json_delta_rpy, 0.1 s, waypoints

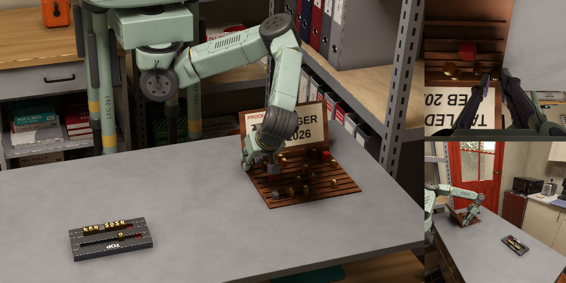R 553 148 43, -63 2 -78, -3 -100 0, 23. Base. Camera 1943 -467 998, -81 29 -51, 34 94 0

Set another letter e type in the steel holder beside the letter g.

{"arm": {"position": {"x": 0.0, "y": 0.0, "z": -5.0}}, "base": {"forward": 0.0, "left": -0.2, "turn_left": 0.0}}
